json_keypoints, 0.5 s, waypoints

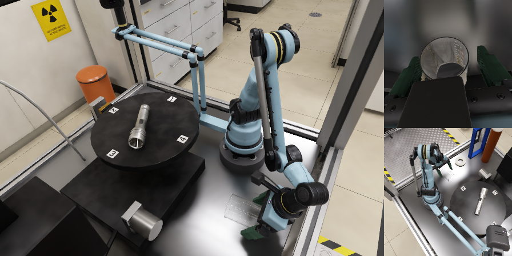R 212 128 34, 5 -49 -87, 100 9 0, 94. Camera 556 212 694, -58 -44 -68, -54 84 -8
{"arm": {"points": [205.9, 187.7, 138.3, 155.2, 123.2, 34.0, 268.2, 133.7, 34.3]}}

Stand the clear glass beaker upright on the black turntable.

{"arm": {"points": [209.9, 140.7, 149.7, 155.5, 110.8, 32.3, 269.1, 120.7, 32.5]}}
